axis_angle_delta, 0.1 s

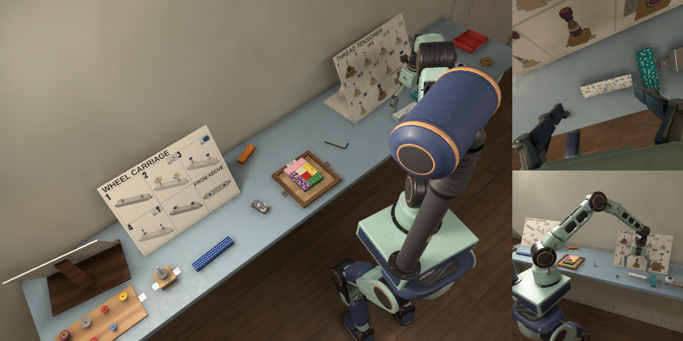R 494 -357 74, 0 0 -100, 12 -99 0, 138. Base. Camera -335 613 1217, 58 -19 -79, -44 -89 -10

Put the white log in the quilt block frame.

position: 0.2 -1.8 -1.8; rotation: -0.84 -0.54 -0.06 0.6
base: 0.0 0.0 0.0
